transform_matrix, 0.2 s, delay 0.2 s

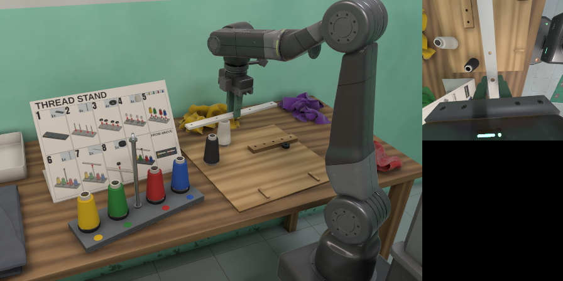R 495 112 240, 0 -1 -100, -99 -14 0, 24. Base. Camera -488 649 777, 78 -37 -50, -41 -91 3
matrix: 0.137 -0.991 0.001 0.495 -0.991 -0.137 -0.007 0.112 0.007 0.000 -1.000 0.240; gripper: 0.024
base: 0.000 0.000 0.000

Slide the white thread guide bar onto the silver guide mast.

matrix: 0.176 -0.984 0.002 0.478 -0.984 -0.176 -0.004 0.210 0.004 -0.001 -1.000 0.274; gripper: 0.017
